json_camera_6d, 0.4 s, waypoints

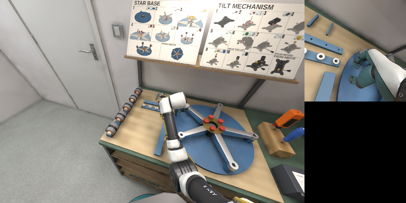R 169 74 718, -2 73 68, 56 -56 61, 27, tips 15 26 124, 24 68 125, 6 68 126, -10 40 66, -22 39 59. Base. Head -13 35. Camera 608, 3 -74 -67
{"arm": {"position": [0.169, 0.074, 0.718], "rotation": [-0.828, -0.392, 0.400, 0.560, -0.559, 0.611], "gripper": 0.027, "thumb": [0.015, 0.026, 0.124], "index": [0.024, 0.068, 0.125], "middle": [0.006, 0.068, 0.126], "ring": [-0.010, 0.040, 0.066], "little": [-0.022, 0.039, 0.059]}, "base": [0.000, 0.000, 0.000], "head": [-0.222, 0.614]}

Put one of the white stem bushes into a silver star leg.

{"arm": {"position": [0.127, 0.052, 0.758], "rotation": [-0.953, -0.224, 0.204, 0.302, -0.655, 0.693], "gripper": 0.027, "thumb": [0.015, 0.026, 0.124], "index": [0.024, 0.068, 0.125], "middle": [0.006, 0.068, 0.126], "ring": [-0.010, 0.040, 0.066], "little": [-0.021, 0.039, 0.059]}, "base": [0.000, 0.000, 0.000], "head": [-0.222, 0.614]}
